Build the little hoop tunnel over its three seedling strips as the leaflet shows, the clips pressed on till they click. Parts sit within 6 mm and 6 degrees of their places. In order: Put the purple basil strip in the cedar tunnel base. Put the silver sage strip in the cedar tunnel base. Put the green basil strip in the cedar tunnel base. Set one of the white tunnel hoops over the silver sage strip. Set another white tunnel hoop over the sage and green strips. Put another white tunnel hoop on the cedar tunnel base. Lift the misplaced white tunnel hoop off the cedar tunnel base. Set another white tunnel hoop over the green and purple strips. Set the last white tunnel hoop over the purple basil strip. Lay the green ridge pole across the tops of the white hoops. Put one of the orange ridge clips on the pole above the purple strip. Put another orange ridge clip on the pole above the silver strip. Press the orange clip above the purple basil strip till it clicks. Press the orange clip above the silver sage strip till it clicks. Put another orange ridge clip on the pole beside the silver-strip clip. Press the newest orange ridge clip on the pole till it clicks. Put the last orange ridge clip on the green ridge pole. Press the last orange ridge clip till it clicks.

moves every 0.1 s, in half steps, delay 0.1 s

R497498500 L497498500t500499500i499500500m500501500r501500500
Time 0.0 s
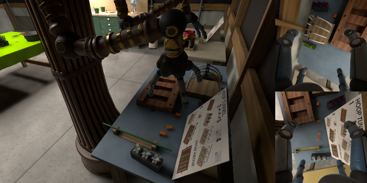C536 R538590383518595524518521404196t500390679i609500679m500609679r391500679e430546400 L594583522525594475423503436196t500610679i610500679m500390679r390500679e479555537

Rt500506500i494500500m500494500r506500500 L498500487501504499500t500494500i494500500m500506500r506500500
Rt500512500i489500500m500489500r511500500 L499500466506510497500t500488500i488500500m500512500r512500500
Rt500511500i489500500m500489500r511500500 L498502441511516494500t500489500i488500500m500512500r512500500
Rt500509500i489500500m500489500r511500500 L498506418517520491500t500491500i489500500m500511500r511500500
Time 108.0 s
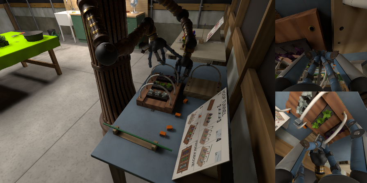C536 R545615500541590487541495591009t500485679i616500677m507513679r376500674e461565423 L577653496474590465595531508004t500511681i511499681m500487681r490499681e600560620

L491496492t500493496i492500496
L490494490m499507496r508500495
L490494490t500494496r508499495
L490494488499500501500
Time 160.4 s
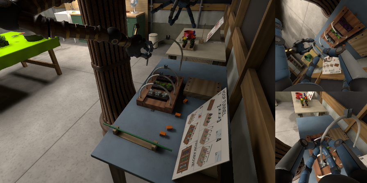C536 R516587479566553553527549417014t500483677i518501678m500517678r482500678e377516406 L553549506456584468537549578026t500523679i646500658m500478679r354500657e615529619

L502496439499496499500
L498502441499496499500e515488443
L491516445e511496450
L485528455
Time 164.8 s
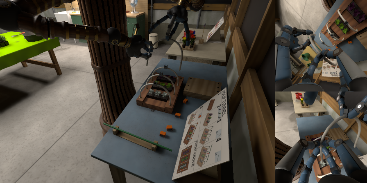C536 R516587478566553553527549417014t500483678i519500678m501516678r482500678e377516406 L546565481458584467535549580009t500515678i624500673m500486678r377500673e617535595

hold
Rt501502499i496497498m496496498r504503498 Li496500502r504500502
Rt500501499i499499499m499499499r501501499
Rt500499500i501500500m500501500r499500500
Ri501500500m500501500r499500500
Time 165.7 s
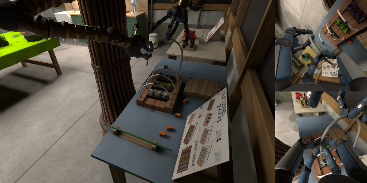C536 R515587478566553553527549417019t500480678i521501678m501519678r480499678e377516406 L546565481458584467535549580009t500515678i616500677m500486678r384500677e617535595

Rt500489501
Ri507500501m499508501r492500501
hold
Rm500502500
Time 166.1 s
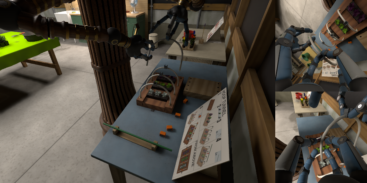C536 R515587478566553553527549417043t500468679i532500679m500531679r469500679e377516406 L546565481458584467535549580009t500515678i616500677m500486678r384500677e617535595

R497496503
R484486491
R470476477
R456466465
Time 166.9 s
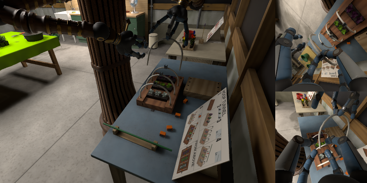C536 R502578466566553552527548417046t500468679i532500679m500533679r467500679e357513417 L546565483459586469536546581009t500515678i616500677m500486678r385500677e618534596

R465486432e463514536 L520506563527500489500
R473490441e475506523 L522508570529500489500
R480494457 L522508573531500488500
R488496478 L522508573531500488500
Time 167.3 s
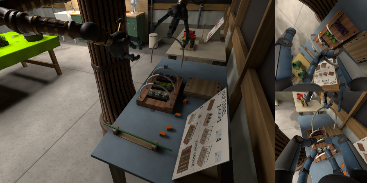C536 R495575452566553553527548417046t500468679i532500679m500533679r467500679e348515427 L551567497466593487538527588009t500515678i616500677m500486678r385500677e620524598

L522510570531500488500
L522520567529502489500
L519530565527502489500e504472498
L517542557517500494500e499490521
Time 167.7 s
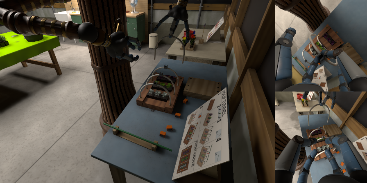C536 R494575450566553553527549417046t500468679i532500679m500533679r467500679e346516428 L556571512474596507540504592009t500515678i616500677m500486678r385500677e622516599

L517550552e492516547
L513558548
L511562541
L510566534
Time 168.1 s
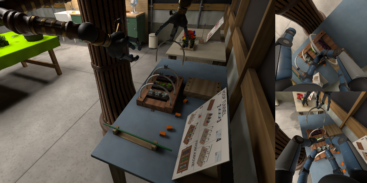C536 R494575450566553553527549417046t500468679i532500679m500533679r467500679e346516428 L560583522476596511540499592009t500515678i616500677m500486678r385500677e620519608

L508566527
L505560518
L503552511
L500542506
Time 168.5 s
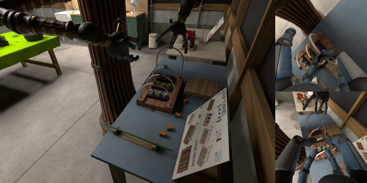C536 R494575450566553553527549417046t500468679i532500679m500533679r467500679e347516428 L562599527476596512540499592009t500515678i616500677m500486678r385500677e616528616

L499536504e497510497
L500534503
L499532501
L499532501
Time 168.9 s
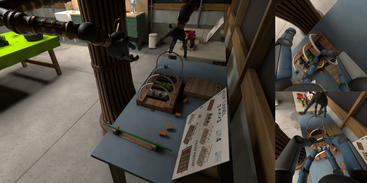C536 R494575450566553553527549417046t500468679i532500679m500533679r467500679e347516428 L562606527476596512540499592009t500515678i616500677m500486678r385500677e616530616

L497530503
L500516503
L500504503
hold
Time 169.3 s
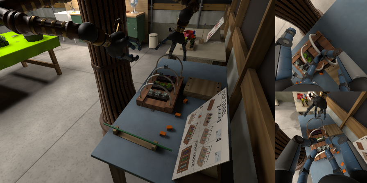C536 R494575450566553553527549417046t500468679i532500679m500533679r467500679e347516428 L562611527476596511540499592009t500515678i616500677m500486678r385500677e615533617

hold
L499502501500502497500
L499504501
L499506501499502499500
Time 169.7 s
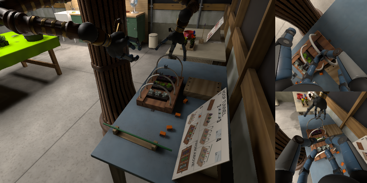C536 R494575450566553553527549417046t500468679i532500679m500533679r467500679e347516428 L561611527477597512541499591009t500515678i616500677m500486678r385500677e615533616

L499508501
L500508503
L500508503
L499510501
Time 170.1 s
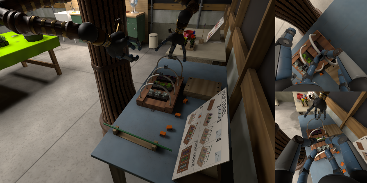C536 R494575450566553553527549417046t500468679i532500679m500533679r467500679e347516428 L562613527477597511541499591009t500515678i616500677m500486678r385500677e615534616

L497508503
hold
L499500501
hold
hold
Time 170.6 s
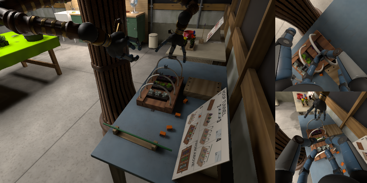C536 R494575450566553553527549417046t500468679i532500679m500533679r467500679e347516428 L561615527477597511541499591009t500515678i616500677m500486678r385500677e614535616

L500508503
L500520503m502533476
L500530503
L500536503
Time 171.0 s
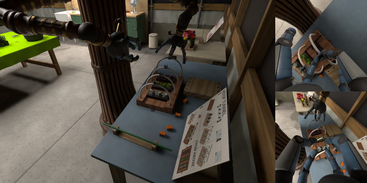C536 R494575450566553553527549417046t500468679i532500679m500533679r467500679e347516428 L561618527477597511541499591009t500515678i616500677m500486678r385500677e614536616

L500532503
L500522503500500500500
L499512504
hold
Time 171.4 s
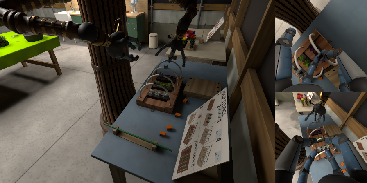C536 R494575450566553553527549417046t500468679i532500679m500533679r467500679e347516428 L562624527477597512541499591009t500515678i616500677m500486678r385500677e612539616

L499500501
hold
Lt500482489m501525483
Lt500494497m500509495
Lt500501500m500499500
Lt500501500m500499500
Lt500502500m500499500
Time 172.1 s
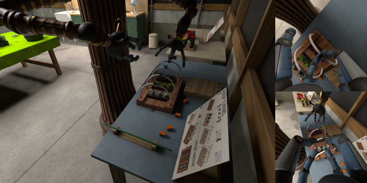C536 R494575450566553553527549417046t500468679i532500679m500533679r467500679e347516428 L561624527477597511541499591013t500516679i616500677m500484679r385500677e612539616

Lt500502499m500498499
Lt500505499i505500497m500495499r494500497
Lt500505500i517500490m500494500r483500491
Lt500503501i519500489m500496501r477500486
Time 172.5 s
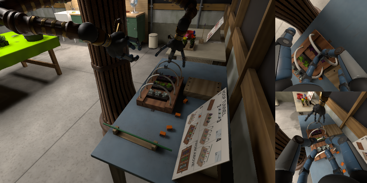C536 R494575450566553553527549417046t500468679i532500679m500533679r467500679e347516428 L561624527477597512541499591019t500520678i618500676m500481678r382500676e612540616

Li520500487r479500486
Rt500502500i498500500m500498500r502500500 L500496503i514500490r486500489
Rt500503498i495500498m500496498r505500498 L500488503i510500492r492500493
Rt500501500i499500500m500498500r502500500 L499480501i506500495r495500496
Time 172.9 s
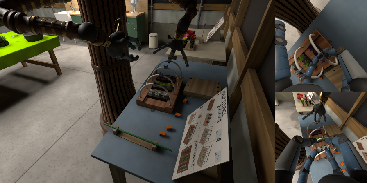C536 R494575450566553553527549417044t500469679i532500679m500532679r468500679e347516428 L561624527477597511541499591024t500522679i641500662m500478679r358500661e612539616

L499470501
Rm500501501 L499462501
L500460503
L500464503
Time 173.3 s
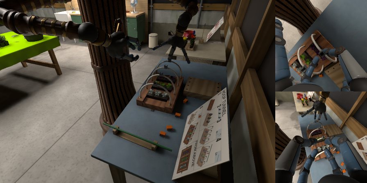C536 R494575450566553553527549417042t500469679i531500679m500531679r470500679e347516428 L562616527478597511541499591024t500522679i645500658m500478679r354500658e614536616

L499476501
hold
hold
L499500504
Lm500499500
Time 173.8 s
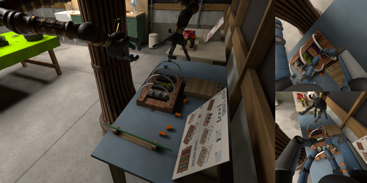C536 R494575450566553553527549417042t500469679i531500679m500531679r470500679e347516428 L561613527477597511541499591024t500522679i645500658m500478679r354500658e614535616

Lt500512504i496500503m500487504r505500504
Lt500539508i485500511m500459508r516500511
Lt500558507i473500517m500438506r526500517
Lt500562499i470500517m500427496r529500516
Lt500547494m500447492r521500511
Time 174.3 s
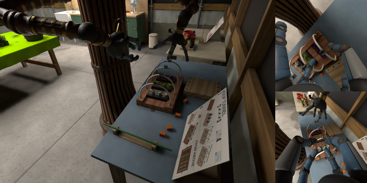C536 R494575450566553553527549417042t500469679i531500679m500531679r470500679e347516428 L561613528477597511541499591096t500558687i632500668m500443687r369500668e614535616

Lt500530492r512500505
Lt500516495
hold
Lm500499499
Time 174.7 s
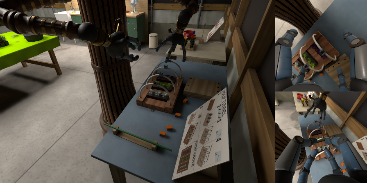C536 R494575450566553553527549417042t500469679i531500679m500531679r470500679e347516428 L561613527477597511541499591196t500608680i611500679m500391680r390500679e614535616

hold
R500496503 L500496503t500495500i496500500m500503500r503500500
R499480501494502497500 L499476501499504501500t500489500i491500500m500508500r508500500
R497460497486506495500 L499452501497508503500t500488500i488500500m500512500r512500500
